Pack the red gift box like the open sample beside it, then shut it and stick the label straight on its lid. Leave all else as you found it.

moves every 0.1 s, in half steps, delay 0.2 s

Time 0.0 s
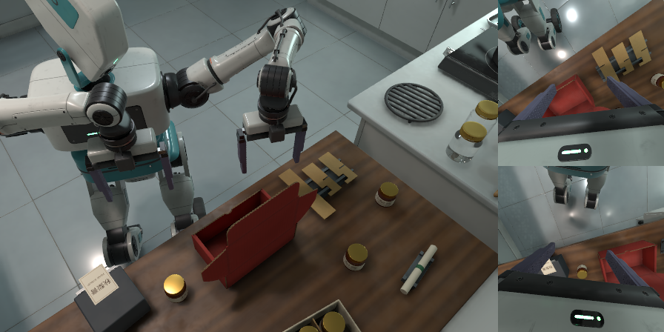C551 R433683379500600500597500524128e359628381 L509691406500600500597500524128e521639479

hold
R500496500 L500496500
R500486500e500486500 L500486500e500486500
R500474500e500472500 L500474500e500472500
R500462500e500462500 L500462500e500462500
R500454500e502458501 L500454500e498458499
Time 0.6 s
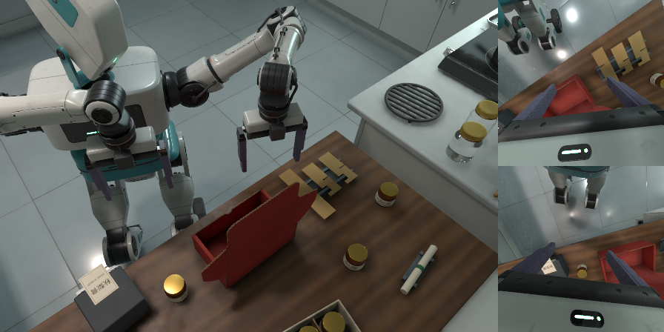C551 R433679379500600500597500524128e359625381 L509688406500600500597500524128e521636479

R500450500e501456503 L500450500e498454499
R500452500e501458503 L500452500e498456499
R500460500e500460500 L500460500e500460500
R500462500e500460500 L500462500e500460500
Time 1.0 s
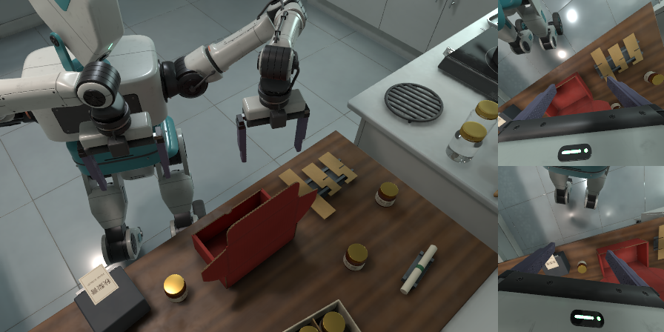C551 R433669379500600500597500524128e359615382 L509678406500600500597500524128e520627479

R500462500e500460500 L500462500e500460500
R500460500e500460500 L500460500e500460500
R500460500e500460500 L500460500e500460500
R500460500e500460500 L500460500e500460500
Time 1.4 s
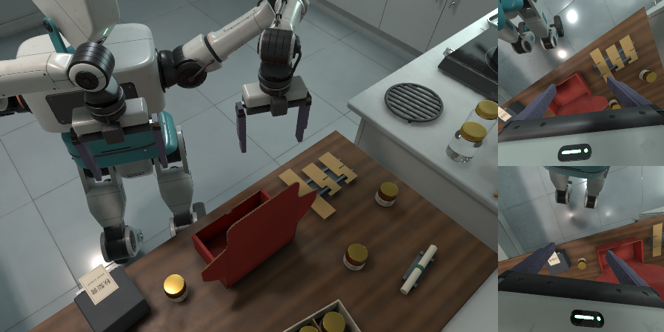C551 R433659379500600500597500524128e359606382 L509668406500600500597500524128e520618479

R500462500e501462498 L500462500e500462500
R500462500e501462498 L500462500e500462500
R500464500e500462500 L500464500e502462501
R500460500e500460500 L500462500e500460500
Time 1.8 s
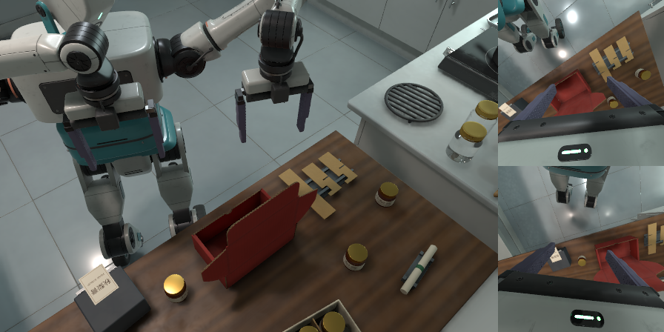C551 R433652379500600500597500524128e359598382 L509660406500600500597500524128e520609479

R500464500e500460500 L500464500e502462501
R500474500e497464496 L500472500e504468500
R500488500e499480497 L500488500e504482500
L500498500
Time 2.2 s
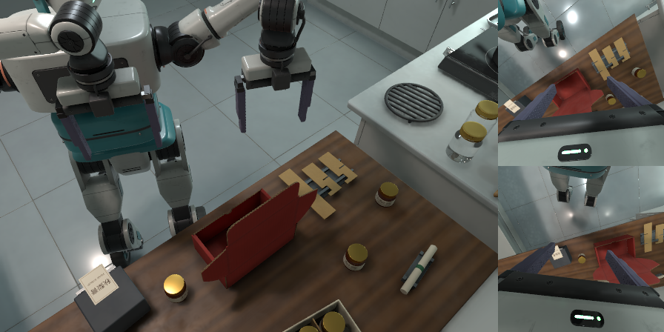C551 R433644379500600500597500524128e359589381 L509653406500600500597500524128e521601479

hold
hold
hold
hold
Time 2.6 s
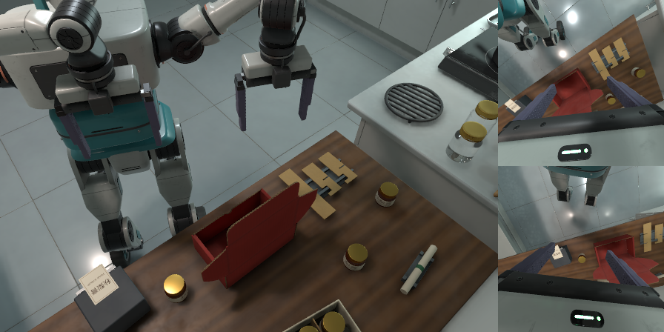C551 R433644379500600500597500524128e359589381 L509653406500600500597500524128e521601479

hold
L500498496498502499500
L499496488495506497500
L498494481491512496500
L498492477489516495500e495490502
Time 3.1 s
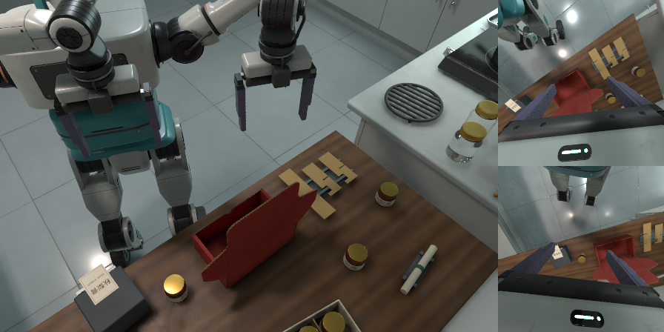C551 R433644379500600500597500524128e359589381 L509652405501600498597500523128e521601479

L499488470486520493500e491486504
L496484462482524491500e491486504
L495480457481528488500e490486502
L493476452478532485500e489484504
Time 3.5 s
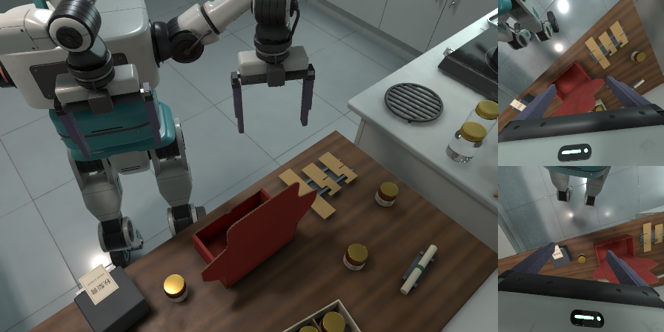C551 R433644379500600500597500524128e359589381 L509650399505599487600496508128e519598479

L489472445475536483500e488486505
L487464440472542480500e486482506
L483458436472546475500e484482505
L477450433470550470500e483480507
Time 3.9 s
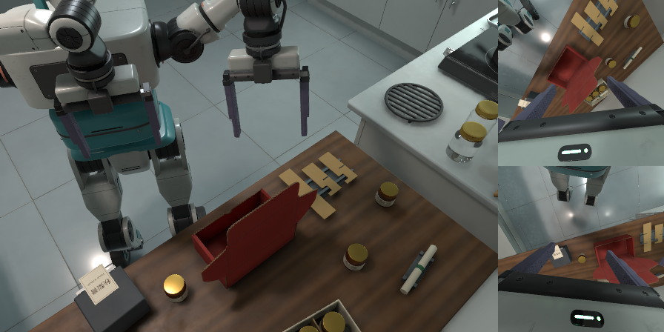C551 R433644379500600500597500524128e359589381 L507644387512594468597482482128e517594480

L472442430469554464500e482480509
L468434430467556459500e481480511
L469428431464556455500e482484513
L476422432462554450500e487490518
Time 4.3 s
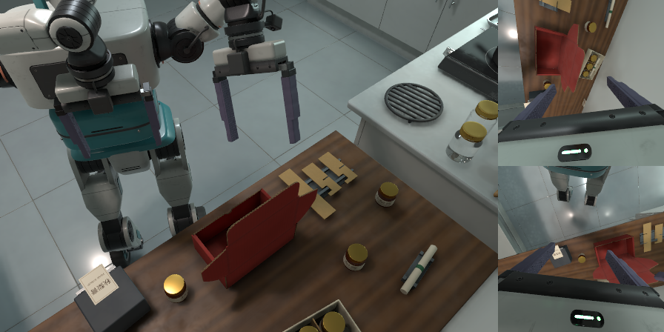C551 R433644379500600500597500524128e359589381 L501631372517580442574451455128e512589482

L488420438459548448500e491500522
L500418446456542449500e499512529
L507422459455536451500e507522530
L508430470457530456500e514528529
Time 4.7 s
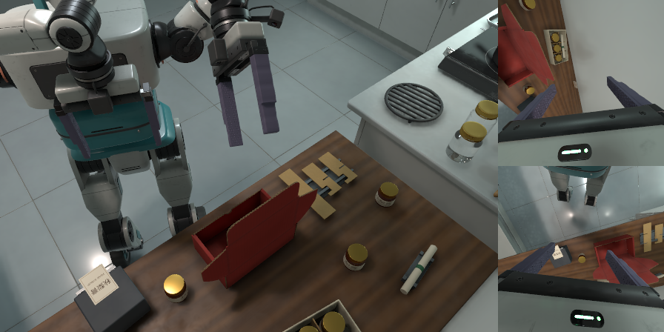C551 R433644379500600500597500524128e359589381 L498614358517551416530416455128e510589486

L502438483459528462500e517534529
L496444491461528467500e520540528
L491448500460528478500e525550526
L495454506460528496500e532564520
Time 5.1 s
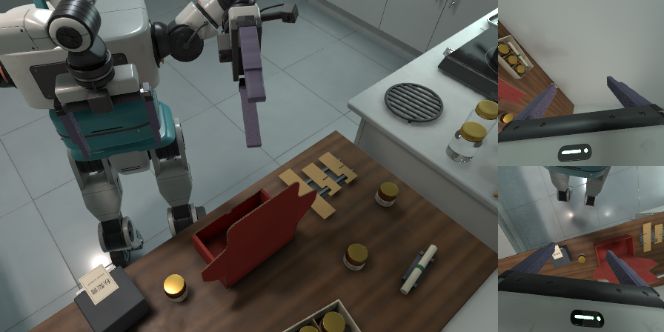C551 R433644379500600500597500524128e359589381 L498600354507518402495402481128e513596492

L502462510463530515500e541580512
L503474508466532532500e546592498
L492492507473538540500
L467514504481548542500
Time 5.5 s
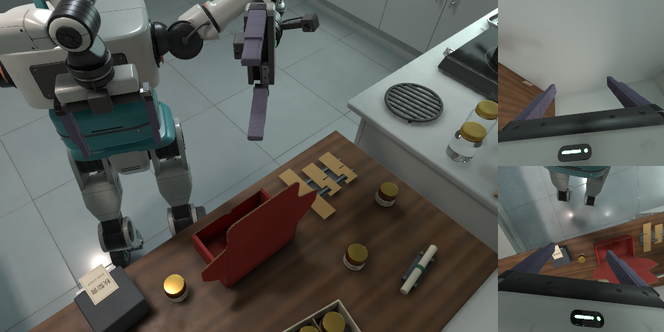C551 R433644379500600500597500524128e359589381 L498592356485490402502401510128e521611495

L447526503489552535500e537596453
L434528507496554525500e528578449
L428524511499552515500e522560451
L428520514501548507500
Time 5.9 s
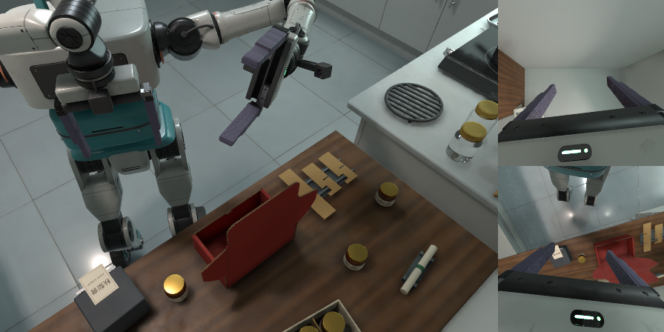C551 R433644379500600500597500524128e359589381 L488596357454473415532406512128e529632487

L428522515504546500500e511536447
Re498494499 L426530515509544496500e508524444
Re499498502 L420538516512544490500e507512441
L418548517515544483500e506504438
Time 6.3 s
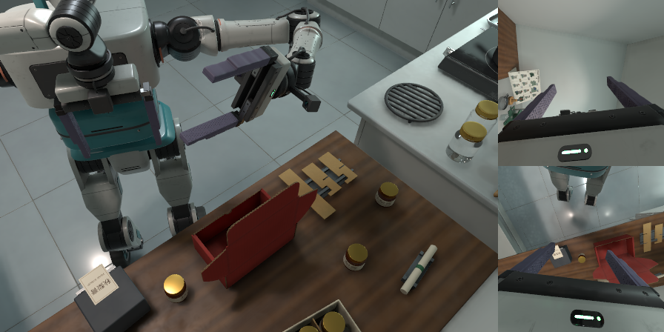C551 R433644379500600500597500524128e359588381 L472601360428475435536407497128e532640475

Re499500502 L420558516521540477500e502492438
Re499500502 L428566518523536471500e498484441
Re498500504 L439572519526534466500e497476443
Re502506496 L451580518528530462500e494468445
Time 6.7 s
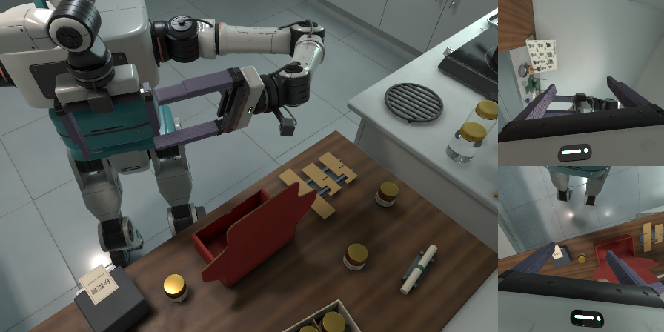C551 R433644379500600500597500524128e359588382 L454614364409496458516405475128e532639462

L467582517524524456500e491462451
L484582519518520451500e490458462
L504578520509518446500e489458468
L523574521499518444500e489458477
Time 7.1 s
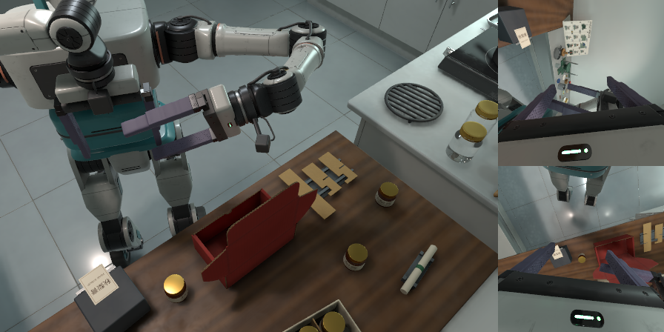C551 R433644379500600500597500524128e359589381 L447632368408532479479412458128e531631451

L542568519494520444500e488456483
L556558517493520443500e487452489
L566548515494518444500e487450496
L573538514495514446500e487456498
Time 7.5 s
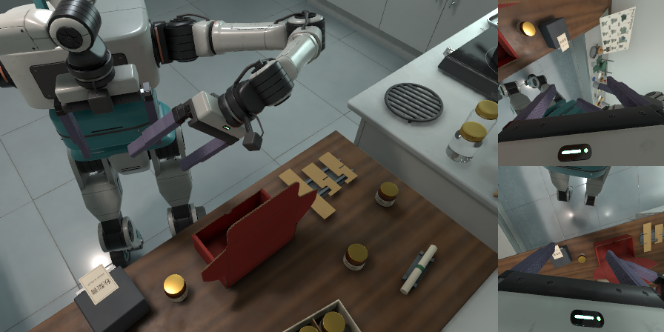C551 R433644379500600500597500524128e359589381 L455646372427567490439428466128e528622447

L578526514498512450500e487462498
L578516514501510453500e487462500
L578508514501508458500e487464503
L575500515502506461500e488466505
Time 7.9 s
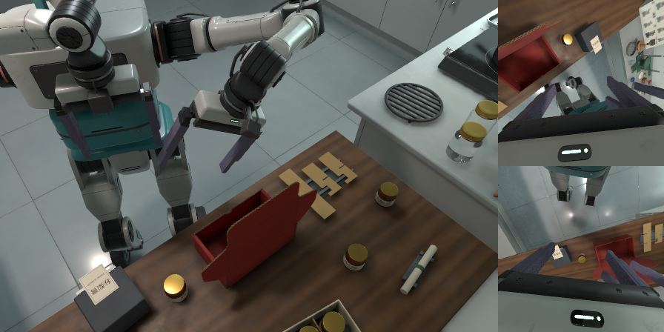C551 R433644379500600500597500524128e359589381 L472653375456590494414456474128e525613447

L571496515504504464500e487468507
L564492514504502469500e488472505
L556488512503502472500e490478506
L549486513503500477500e491480504
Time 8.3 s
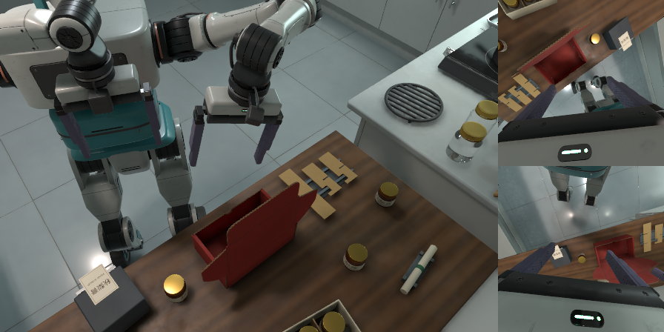C551 R433644379500600500597500524128e359589381 L487652378481598497405481476128e523606449

L541486512504500479500e491482504
L533488510504500484500e494486504
L523492507504500488500e496490504
L515494505501500494500
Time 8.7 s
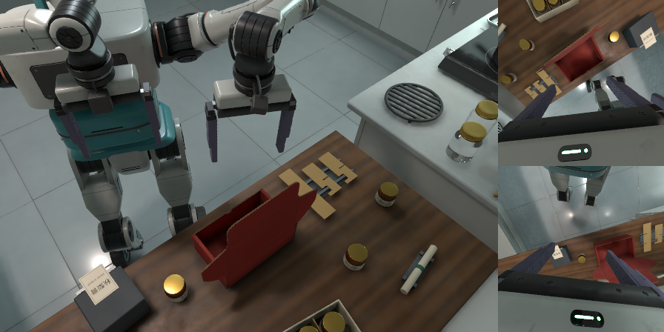C551 R433644379500600500597500524128e359589381 L497649381497600499403497476128e521603450

hold
L502500501501500498500
hold
L500500500
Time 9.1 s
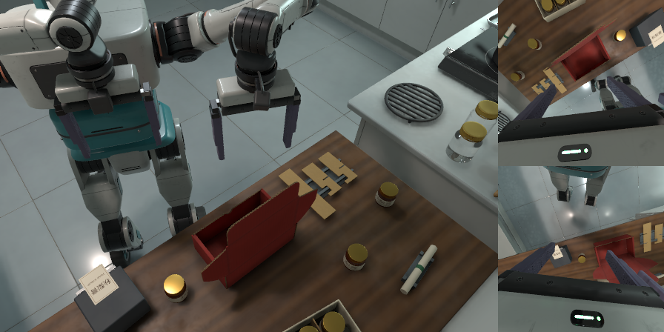C551 R433644379500600500597500524128e359589381 L499648381500600500403500476128e521602450

hold
B500500501
B500500506
B500500515
B500500523
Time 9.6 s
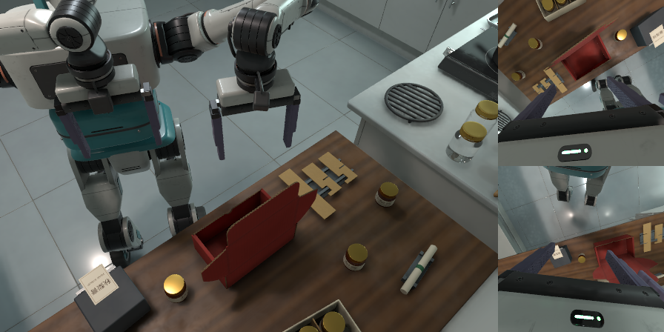C551 R434644379500600500597500525128e360589381 L499648382500600500403500476128e521602451

R502500501 L502500501 B500500531
R502500501 L502500501 B500500538
B501500545
L501500503500498500500 B501500552
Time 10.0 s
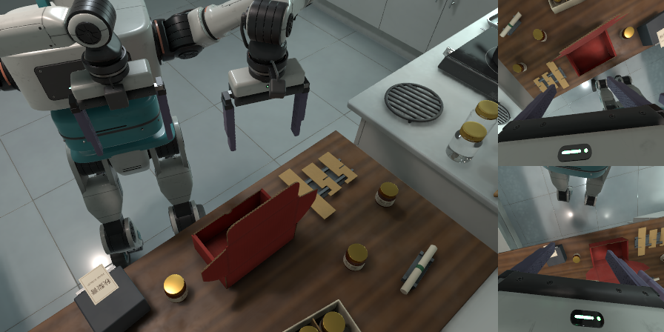C551 R441644383500600500594500533128e367589378 L506648392500600500406500467128e522602462

B500500558
B500500563
R501500503 B500500568
B501500573
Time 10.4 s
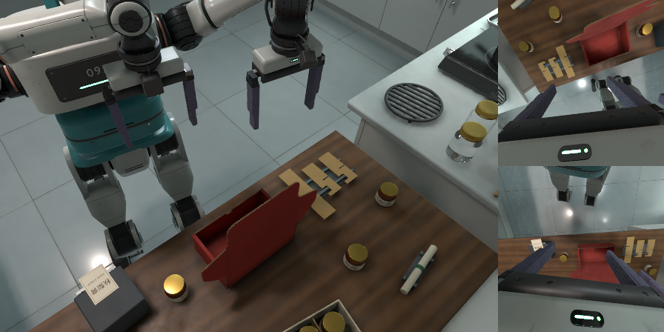C551 R454644393500600500587500549128e382589375 L517648413500600500413500451128e520602485

B501500576
B501500579
L499500502 B500500581
B500500582
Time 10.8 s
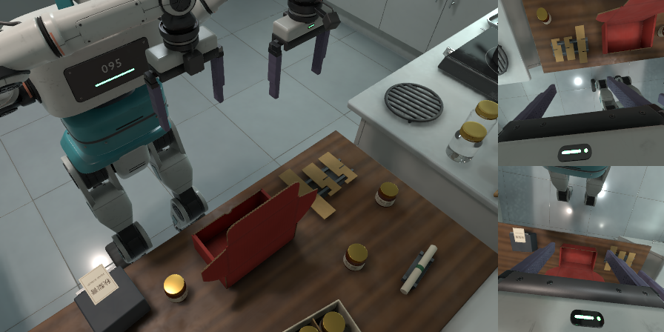C551 R469644408500600500574500568128e403589375 L526648442500600500427500432128e512602513

B500500582
B501500582
B501500581
B501500579
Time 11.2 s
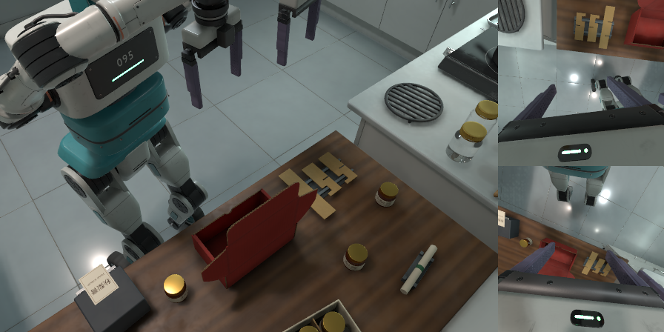C551 R481644432500600500552500586128e425589380 L526648480500600500449500414128e496602541

B500500576
B500500572
B501500568
B501500563
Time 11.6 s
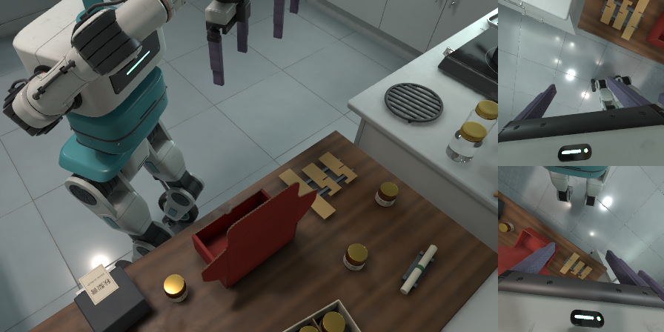C551 R486644450500600500533500594128e443589389 L520648506500600500467500406128e475602562

B500500558
B500500552
B500500545
R501500498 L503500499 B501500537
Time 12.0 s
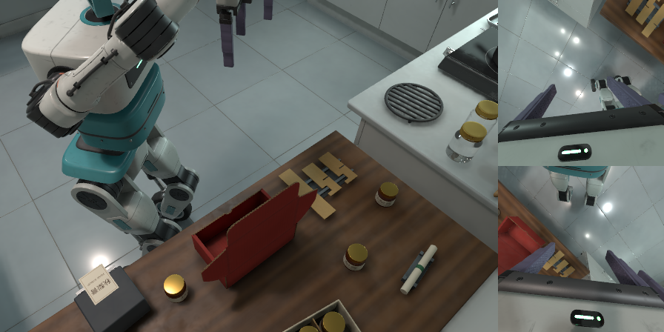C551 R487644467500600500516500599128e456589399 L510648528500600500484500401128e456602575

B501500530
L501500498 B500500523
B500500515
R499498497 L499500497500502500500
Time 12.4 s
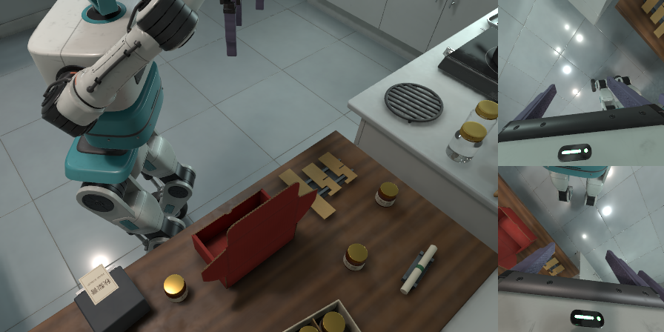C551 R487644475500600500506500600128e462589405 L504648539500600500494500400128e445602580

L502500496 B502500497
R501500498 B505500487
B510500476
L503500499 B515500465
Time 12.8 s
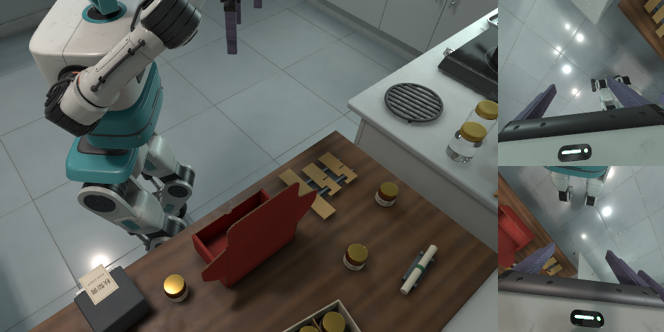C551 R487644475500600500507500600128e463589405 L505648538500600500493500400128e447602580

R504502497 B519499455
B523499446
L502500496 B526499439
B529498432
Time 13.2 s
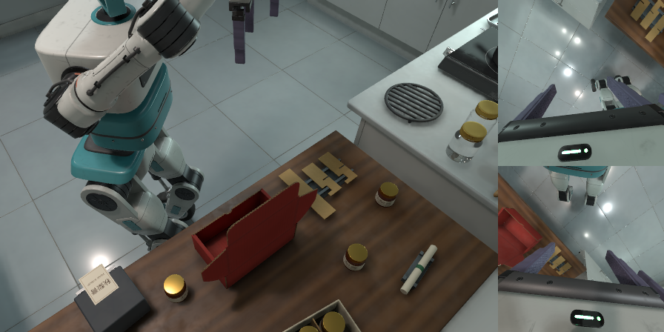C551 R496644461500600500520500598128e462589395 L522648522500600500480500402128e470602571

B531498427
R499500497 B532498424
B533497422
B533497422
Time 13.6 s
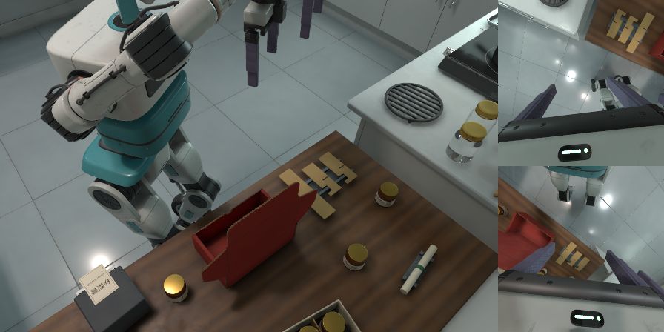C551 R507644437500600500541500591128e459589380 L545648490500600500459500409128e505602550

B532498423
B531498425
B530498429
B527498436
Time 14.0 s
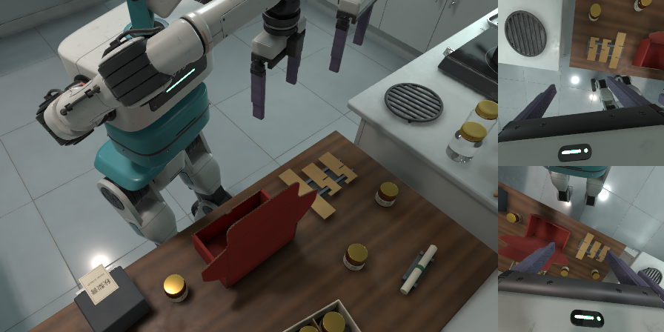C551 R512644406500600500563500578128e452589364 L563648447500600500437500423128e536601519

B524499443
B520499451
B517499460
L499500502 B513499471
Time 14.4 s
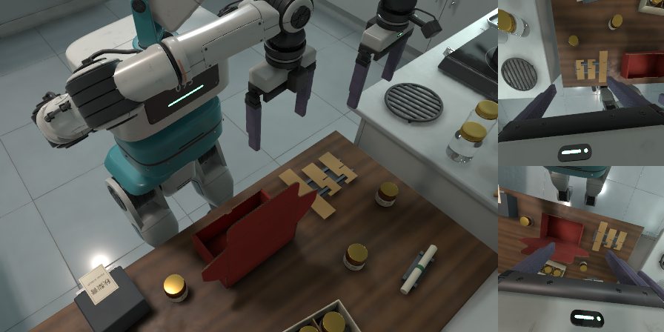C551 R511644387500600500574500567128e444589354 L568648420500600500426500433128e555601491

B508500481
R501498503 L500500504
R502498505
hold
